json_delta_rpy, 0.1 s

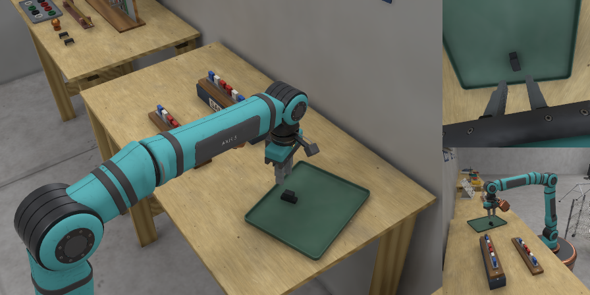R 729 -93 967, 0 1 -100, -99 -13 0, 32. Base. Camera -2 -618 1827, 54 54 -64, 66 -75 -8

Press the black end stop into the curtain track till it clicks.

{"arm": {"position": {"x": 0.1, "y": -1.4, "z": -5.2}, "rotation": {"roll": 0.0, "pitch": 0.1, "yaw": 0.8}}}
